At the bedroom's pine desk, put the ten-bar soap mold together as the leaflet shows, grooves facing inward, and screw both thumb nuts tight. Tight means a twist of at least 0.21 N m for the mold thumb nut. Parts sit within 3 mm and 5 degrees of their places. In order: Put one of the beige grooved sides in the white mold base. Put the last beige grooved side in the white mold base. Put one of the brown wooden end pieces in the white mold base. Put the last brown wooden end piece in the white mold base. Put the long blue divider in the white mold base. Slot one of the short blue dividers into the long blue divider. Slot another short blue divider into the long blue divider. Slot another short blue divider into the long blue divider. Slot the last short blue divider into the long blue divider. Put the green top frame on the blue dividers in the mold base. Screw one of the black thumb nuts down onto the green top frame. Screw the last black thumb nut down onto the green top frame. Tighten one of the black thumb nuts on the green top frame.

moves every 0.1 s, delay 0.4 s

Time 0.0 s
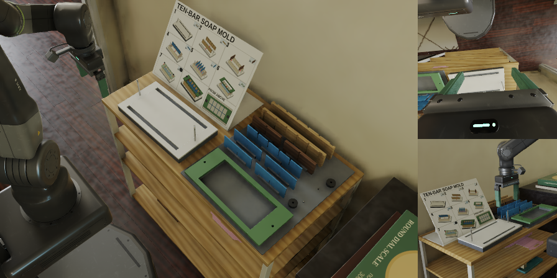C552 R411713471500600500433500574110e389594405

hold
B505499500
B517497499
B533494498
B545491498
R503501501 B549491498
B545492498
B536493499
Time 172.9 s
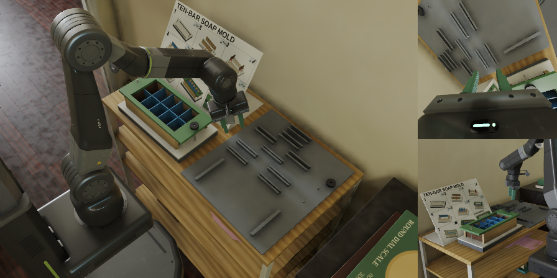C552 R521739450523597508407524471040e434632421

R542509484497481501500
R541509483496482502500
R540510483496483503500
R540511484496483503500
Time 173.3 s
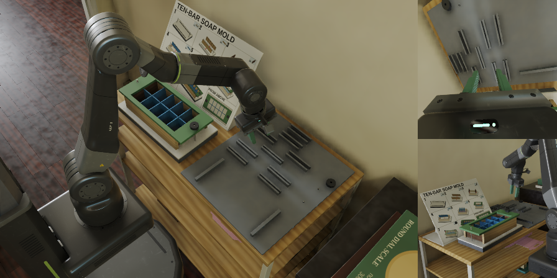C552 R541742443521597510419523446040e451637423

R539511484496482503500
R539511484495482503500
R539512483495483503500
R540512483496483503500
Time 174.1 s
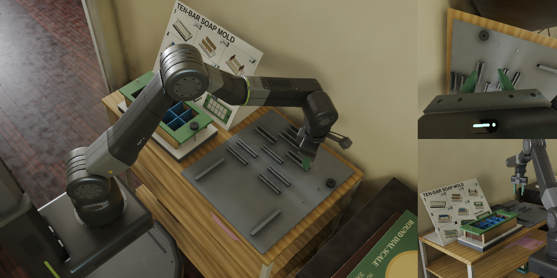C552 R577753428505600505458507409047e487661423

R511516495498495500500
R504509498499498499500
hold
hold
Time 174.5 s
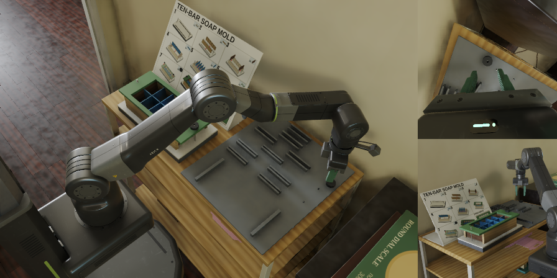C552 R591760422499600500478500402047e501678423

hold
R499499500
hold
hold
R498498500
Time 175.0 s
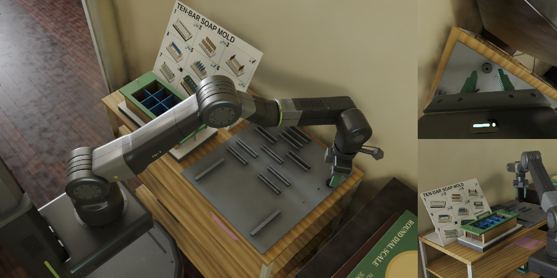C552 R593763422500600500480500402047e503680423

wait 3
R499505500
R499512500
R499515501501501500500
R499514501
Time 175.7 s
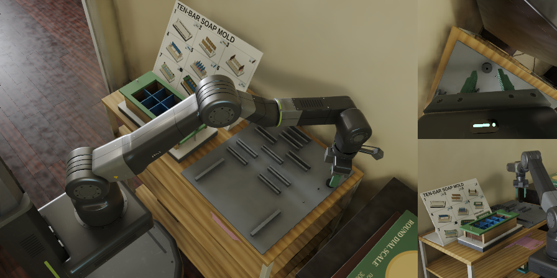C552 R592763422500600500480500402047e502680423

R499513500
R499511500
hold
R498500500
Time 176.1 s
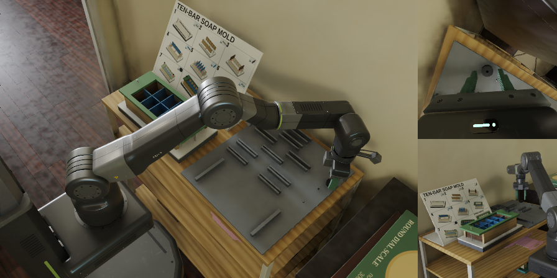C552 R592769422500600500479500402047e504682423

R499499500500500500460
R499499500500500500460
R499499500500500500460
R499498500500500500460
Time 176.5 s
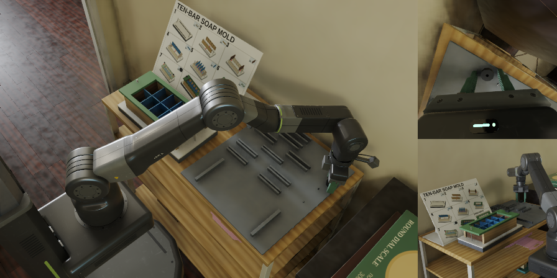C552 R592772422500600500479500402047e504683423

R499499500500500500490
R499499500500500500490
R499499500500500500490
hold
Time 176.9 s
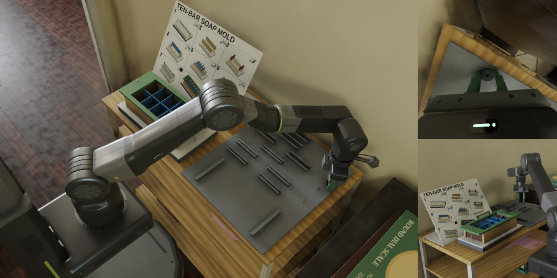C552 R592772422500600500479500402028e505683423

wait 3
R496490501500499499500
R492482504500498499500
R484478510500496497500
R475479516500493495500
R465479521500490494500
R459480525501488493500
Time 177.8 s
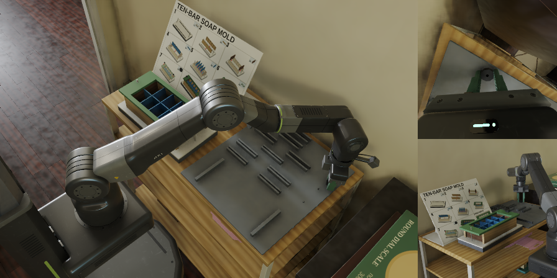C552 R592770422500600501480501402028e503680424

R456481527501488492500
R456482527501488492500
R456484527500487493500
R455485527500487494500
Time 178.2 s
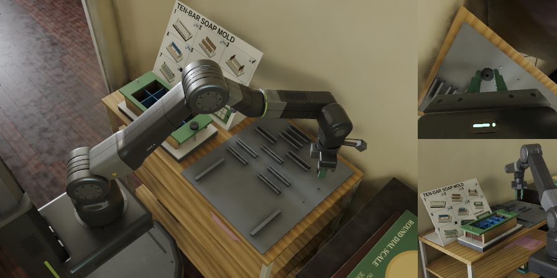C552 R580761430508600501492502400028e488662426

R454486528500487495500
R454487528500487496500
R454489527500487497500
R453490527499487498500
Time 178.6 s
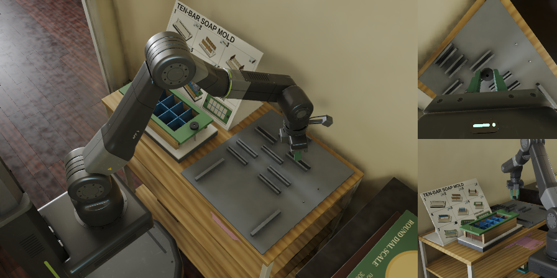C552 R560754442519598505512502401028e468647429

R453491528499487499500
R452492528499487500500
R452493527499487501500
R452493527498487501500
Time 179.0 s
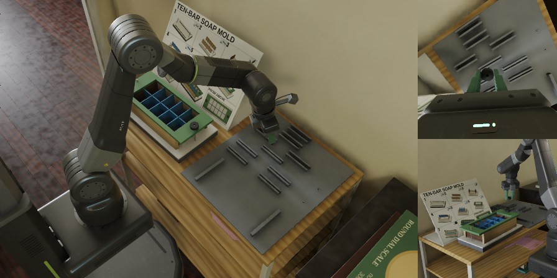C552 R540749454524597508531500405028e451638429

R452494528498488501500
R452495528498488502500
R452495527498487503500
R452495527497487503500
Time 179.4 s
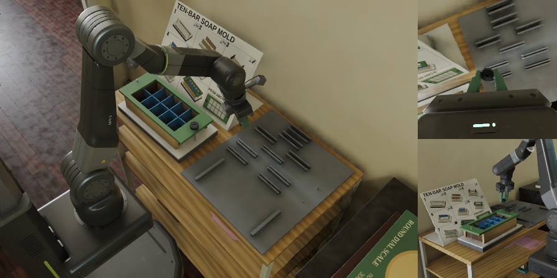C552 R519746466523597511550498413028e437634428

R452496527497487504500
R452496528497487504500
R451497528497487504500
R451497528497488504500
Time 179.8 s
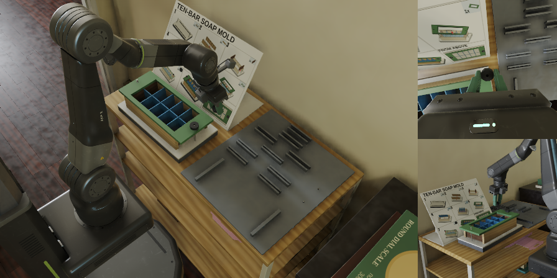C552 R498743479519598511566496425028e427632426

R452497527497488504500
R452496527497487504500
R452496528497487504500
R452497528496487504500
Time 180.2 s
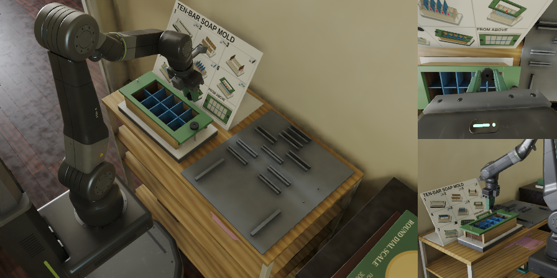C552 R477742491512599509579495439028e421631427

R452499527496488504500
R454501526497488504500
R460503523498489504500
R467506519498492503500
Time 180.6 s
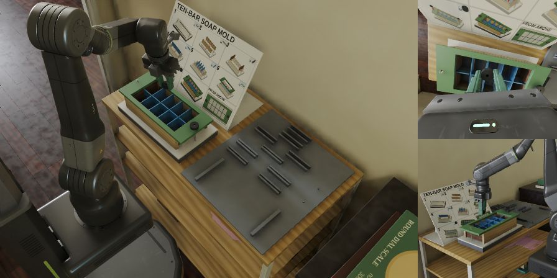C552 R456741502506600505590497456028e417632431

R479509512499495502500
R490511506499497501500
R497507502
hold
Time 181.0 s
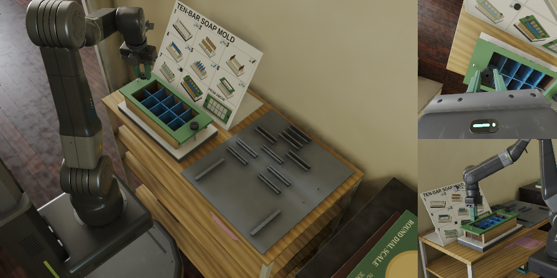C552 R437742513501600501596499472028e414634438

hold
hold
R500500499
hold
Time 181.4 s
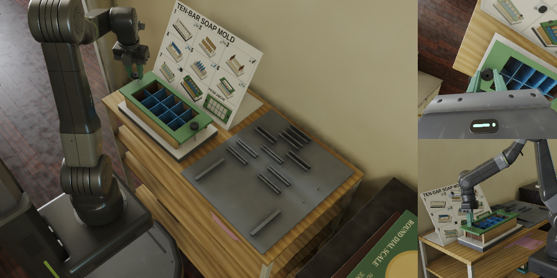C552 R432745516500600500597500476028e413635442

R501501499
R501503499
R501503499
R501503499
R500502499
R500502499
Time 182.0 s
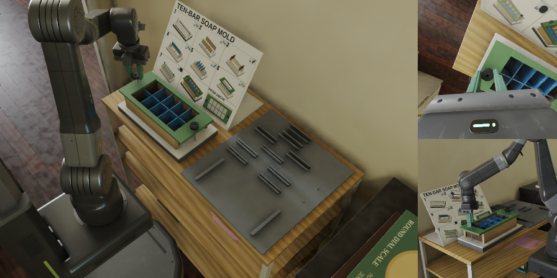C552 R432746516500600500597500476028e413635442

R500502499
hold
R500502499
hold
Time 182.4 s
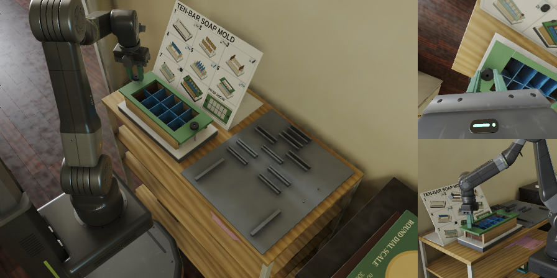C552 R433747516500600500597500476028e413635443

hold
hold
hold
R500499499
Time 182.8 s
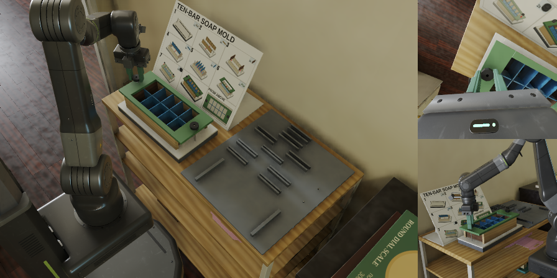C552 R433748515500600500597500476028e413635443

R501499499
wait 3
R500501499
R500502498
R500503499
R500502499
R500502498
R501501498501504500500
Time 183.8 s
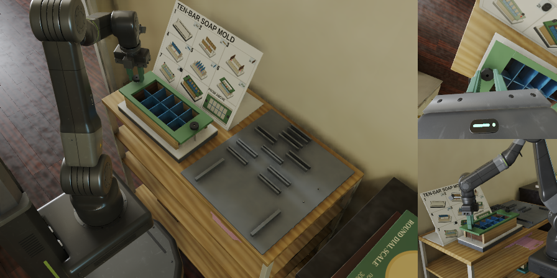C552 R433749515500600500597500476028e414635443

R501501498500522500500
R501501498500541500500
R501501498500550500500
R501501498500552500500
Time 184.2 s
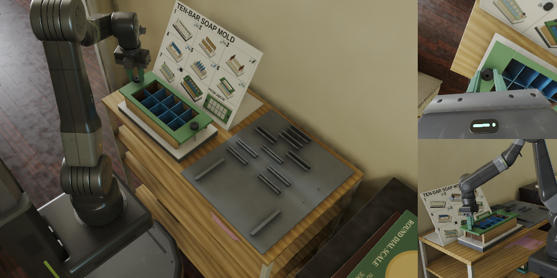C552 R433749516500600500597500474028e414635444

R501501498500552500500
R501501498500552500500
R501501498500552500500
R501501498500552500500
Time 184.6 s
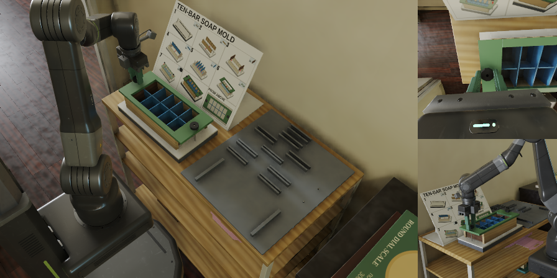C552 R433749516500600500558500418028e414635444

R501501498500552500500
R501501498500553500500
R501501498500553500500
R501501497500552500500
